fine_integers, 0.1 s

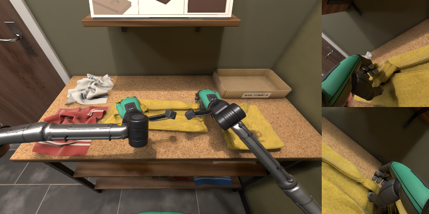R 557 -168 830, 40 1 -92, 92 4 40, 32, tips 15 23 124, 21 70 125, 4 71 125, -13 71 122, -28 73 109. L 500 106 846, 38 15 -91, -85 -34 -41, 32, tips 15 -23 124, 21 -70 125, 4 -70 125, -13 -71 122, -28 -73 109. Base. Head 0 38. Camera 158 0 1256, 68 0 -74, 0 -100 0
55700,-16802,82964,19546,20377,4116,3226,1485,2332,12399,2104,7039,12536,394,7077,12468,-1279,7079,12172,-2752,7274,10899,50038,10625,84561,-22988,15526,-3268,3238,1521,-2301,12427,2088,-7035,12538,389,-7043,12474,-1275,-7055,12167,-2777,-7267,10923,0,0,0,-3,6614

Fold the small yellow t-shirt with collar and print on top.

55394,-16804,83613,19650,20485,3957,4413,1485,1632,12399,2104,7639,12536,394,7677,12468,-1279,7779,12172,-2752,7974,10899,49743,10602,85263,-23029,15763,-3228,4335,1521,-1701,12427,2088,-7636,12538,389,-7643,12474,-1275,-7705,12167,-2777,-7917,10923,17,7,1,-10,6613
